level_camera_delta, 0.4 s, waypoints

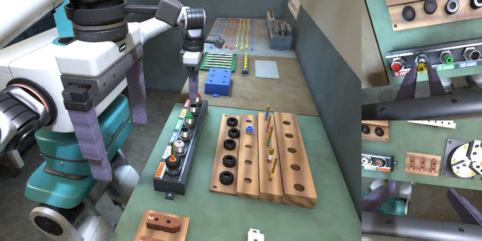R -97 253 313, 0 100 0, -25 0 -97, 128. L 37 443 809, 0 100 0, -22 0 -97, 24. Base. Camera 581, -1 57 82, 100 2 0

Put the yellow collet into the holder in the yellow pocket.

R500500500 L499504499500500500490 B500500500
